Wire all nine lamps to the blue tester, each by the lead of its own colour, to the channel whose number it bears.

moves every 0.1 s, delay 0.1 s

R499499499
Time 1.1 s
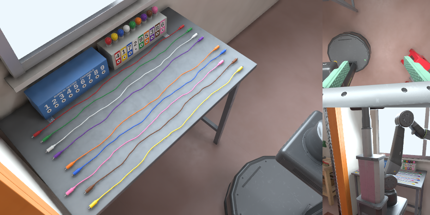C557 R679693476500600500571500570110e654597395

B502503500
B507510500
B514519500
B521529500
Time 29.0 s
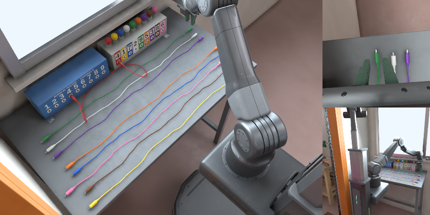C557 R538744528513598512570500428024e544642440

hold
hold
R501509498500499500500
R501520498
R501525498500499500500
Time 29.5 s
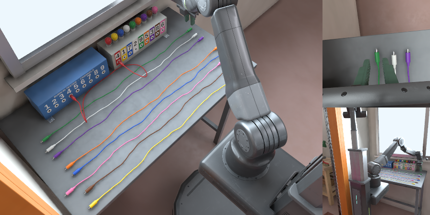C557 R538745528513598512570500429024e544643441

R500522498
R500516498500499500500
R500510499
R500504499
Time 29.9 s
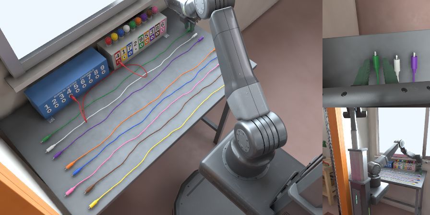C557 R538756527513598512571500430024e543648444

hold
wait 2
R500499499500500500475
hold
hold
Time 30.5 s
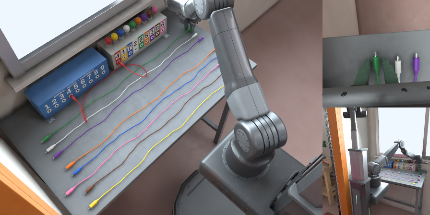C557 R538756527513598512571500430024e543648444

hold
hold
hold
R499493498500498500500
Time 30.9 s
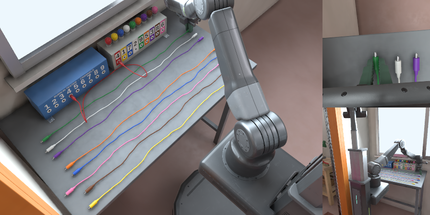C557 R538756528513598512571500430010e543648444

R496483496500493500500
R493472493501488500500
R491465491500484500500
R488461489500482500500
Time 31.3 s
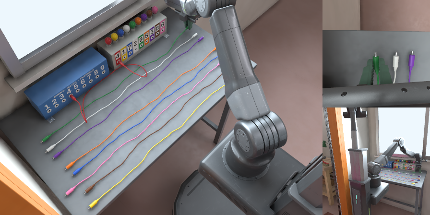C557 R536748526511598514579500439010e543644441

R486459487500481500500
R483459485500481500500
R480462482499481500500
R477469480500481500500
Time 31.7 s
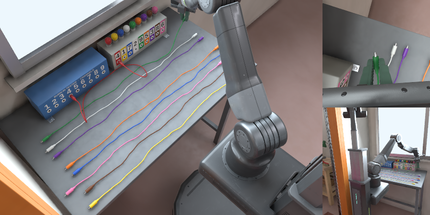C557 R529732520507598516593500464010e544632432

R475477479500481500500
R474484478500482500500
R473489476500482501500
R473493476500481501500
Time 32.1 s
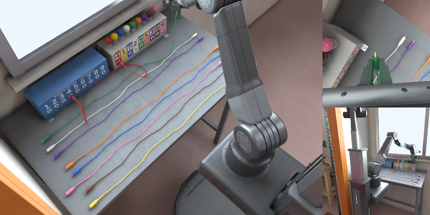C557 R518723512502598518600500491010e542624423

R473496475499481500500
R472500476499481500500
R472503477500481500500
R473507477500481500500
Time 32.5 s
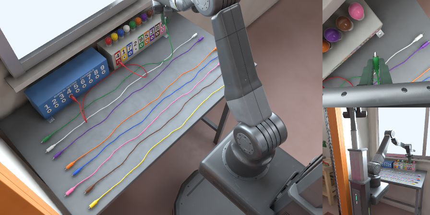C557 R506722502497599517598500520010e539621417

R474512478500482500500
R476521480500482500500
R477531482500481500500
R480537485500481501500
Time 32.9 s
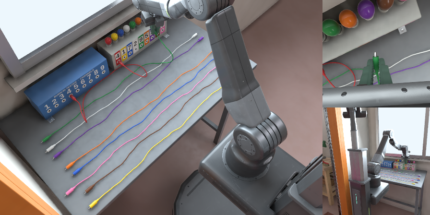C557 R494731493492599515587499549010e532622414

R483539487500481501500
R486534491500484500500
R490525494500487500500
R494515497500492500500
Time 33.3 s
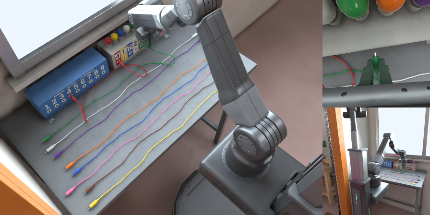C557 R488745489489599513574500567010e527627417

hold
R500500499
hold
hold
